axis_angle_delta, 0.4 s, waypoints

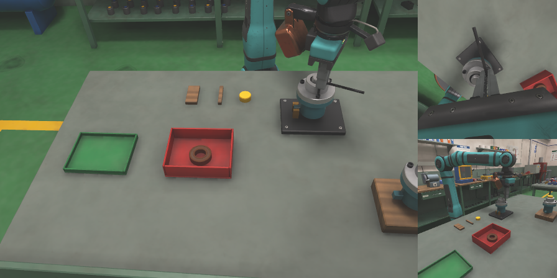R 512 155 145, -1 0 -100, 94 -34 -1, 4. Camera 1178 55 662, -67 -16 -73, -16 98 -7

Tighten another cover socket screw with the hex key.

position: -0.4 -0.1 -0.1; rotation: 0.00 0.00 1.00 57.4; gripper: 0.0
